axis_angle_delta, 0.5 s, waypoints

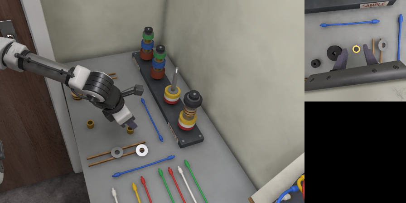R 660 -28 869, 40 -15 -90, -36 -93 0, 43. Base. Camera 250 -369 1555, 57 36 -74, 61 -79 8

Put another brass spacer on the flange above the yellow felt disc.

position: 0.1 0.0 -4.9; rotation: 0.48 0.88 0.00 0.5
